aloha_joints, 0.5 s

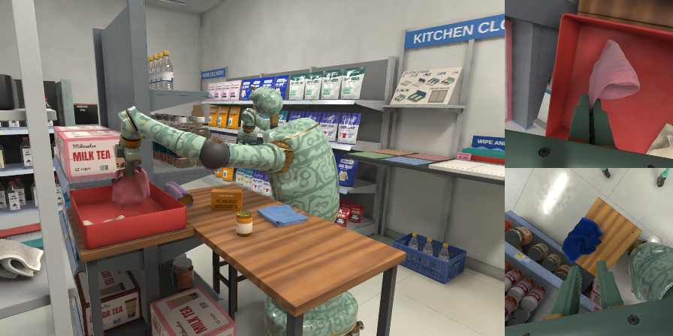R joints 141 94 -85 138 -139 156 69, 360 -397 111, 7 -11 -99, -100 -2 -7, 21. L joints 125 58 -84 72 138 -103 90, 674 382 137, 31 -33 -89, -60 66 -45, 3. Torso joints 110. Base. Camera 116 1373 374, 11 -97 -20, -99 -12 2
[2.188, 1.012, -1.474, 1.253, 2.405, -1.796, 1.579, 0.02, 2.467, 1.635, -1.483, 2.415, -2.425, 2.720, 1.205, 0.19, 0.110, 0.000, 0.000, 0.000]

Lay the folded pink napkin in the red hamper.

[2.162, 1.161, -1.466, 1.371, 2.417, -1.807, 1.553, 0.00, 2.467, 1.635, -1.483, 2.416, -2.425, 2.721, 1.205, 0.19, 0.110, 0.000, 0.000, 0.000]
